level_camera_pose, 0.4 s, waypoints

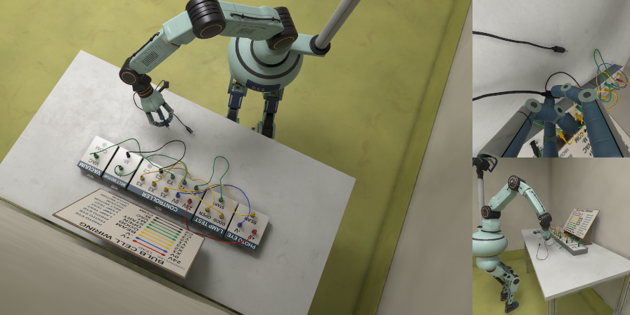R -118 1443 597, 42 82 -39, 31 -54 -78, 17, tips 0 27 100, 10 2 142, -11 3 143. Base. Camera 1531, 11 95 30, 99 -11 0
R471861399542582461531446422017t500500500i500500500m500500500 B500500500

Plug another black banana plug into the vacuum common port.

R465857398536580451488452413002i487497493m513498493
